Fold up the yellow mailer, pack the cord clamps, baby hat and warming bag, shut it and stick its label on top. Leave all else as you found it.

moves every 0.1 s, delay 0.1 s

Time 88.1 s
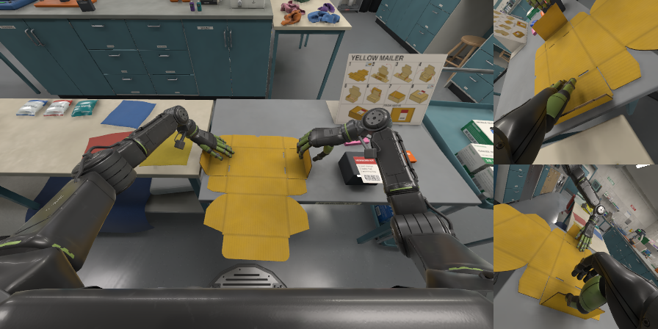C554 R558627349484599504403483520035t514522624i521572625m504573625r488573621l473574609e598604273 L455655373481598499403481488031t555396575i527357596m504344598r482354597l460378585e423583305 E500554

R522504454498504497500 Lm496517517
R523506453498504496500 Lm496518518
R523506453498503497500 Lm496519518r500499498
R522505454498503497500 Lr500499498
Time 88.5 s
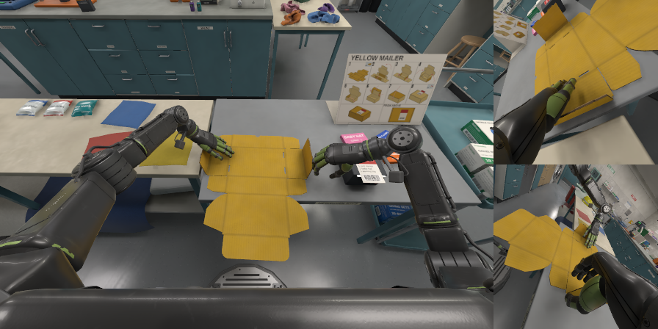C553 R568628329490599503404489526036t515521624i521572625m504573625r488573621l473574609e608604253 L455655374481598499403481488031t555396575i527357596m504345600r482356599l460378585e423583306 E500554

R522506454499504497500 Lr500498497
R522506454499504496500e509494448 Lm497519518r500498497
R522506453498504496500e503495449 Lm497519518
R522506453498504496500e498494449 Lm497520518
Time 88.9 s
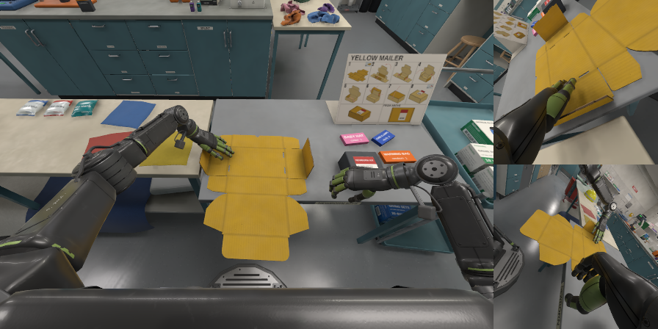C553 R578630309495600503405494531036t515521624i521572625m504573625r488573621l473574609e612602230 L455654374481598499403481488030t555396575i527357596m504346601r482357601l460378585e422583306 E500554

R522506453498503496500e493494450 Lm497519517
R520506457498503497500
R512504474498502498500
R503502491 Lm497519516
